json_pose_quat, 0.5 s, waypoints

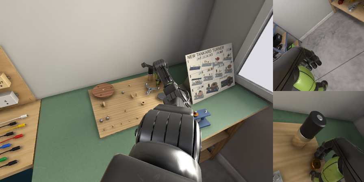R 167 -862 25, 0 -1 -100, -4 -100 1, 35, tips 15 22 124, 24 72 125, 6 72 125, -10 41 66, -22 39 59. L 222 532 285, 1 1 -100, -71 -71 -1, 41, tips 15 -19 124, 21 -75 125, 4 -75 125, -13 -75 121, -28 -76 109. Base. Head -70 40. Camera 48 -81 595, 26 -72 -64, -94 -34 0
{"right": {"position": [0.167, -0.862, 0.025], "rotation": [0.003, 1.000, -0.020, -0.001], "gripper": 0.035, "thumb": [0.015, 0.022, 0.124], "index": [0.024, 0.072, 0.125], "middle": [0.006, 0.072, 0.125], "ring": [-0.010, 0.041, 0.066], "little": [-0.022, 0.039, 0.059]}, "left": {"position": [0.222, 0.532, 0.285], "rotation": [0.004, -0.924, 0.383, -0.002], "gripper": 0.041, "thumb": [0.015, -0.019, 0.124], "index": [0.021, -0.075, 0.125], "middle": [0.004, -0.075, 0.125], "ring": [-0.013, -0.075, 0.121], "little": [-0.028, -0.076, 0.109]}, "base": [0.000, 0.000, 0.000], "head": [-1.220, 0.698]}

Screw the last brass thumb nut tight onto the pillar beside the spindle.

{"right": {"position": [0.167, -0.863, 0.025], "gripper": 0.020, "thumb": [0.015, 0.028, 0.124], "index": [0.024, 0.062, 0.125], "middle": [0.006, 0.063, 0.125], "ring": [-0.010, 0.041, 0.067], "little": [-0.021, 0.039, 0.058]}, "left": {"position": [0.222, 0.531, 0.285], "gripper": 0.040, "ring": [-0.012, -0.075, 0.121], "little": [-0.028, -0.077, 0.109]}}
